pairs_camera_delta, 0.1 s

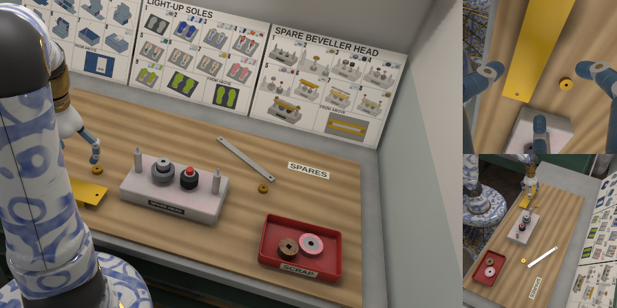R -370 11 826, -12 73 67, 39 -59 71, 89, tips 0 -53 147, 46 27 147, -46 26 147. Base. Camera 721, 13 -73 -67

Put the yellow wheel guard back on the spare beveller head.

position x=-23 y=+13 z=+10 rotation rx=+0.8 ry=-5.2 rz=-4.9 thumb thumb_x=+0 thumb_y=-1 thumb_z=+0 index index_x=+1 index_y=+0 index_z=+0 middle middle_x=+0 middle_y=+1 middle_z=+0 | base forward=+0 left=+0 turn_left=+0.0
